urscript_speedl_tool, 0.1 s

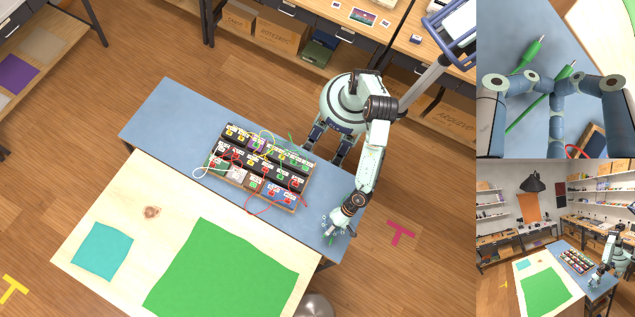R 416 1586 308, -38 82 -42, -92 -29 28, 1, tips 0 -10 132, 5 3 129, -8 6 132. Base. Camera 1626, 2 92 38, 100 -2 0

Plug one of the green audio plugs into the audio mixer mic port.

speedl(in_tool([0.032, 0.072, -0.139, -0.16, -0.02, -0.16]), a=5)
rq_move(255)
set_thumb([0.000, 0.011, -0.008])
set_index([-0.011, -0.005, -0.008])
set_middle([0.010, -0.005, -0.008])
set_base([0.000, 0.000, 0.00])
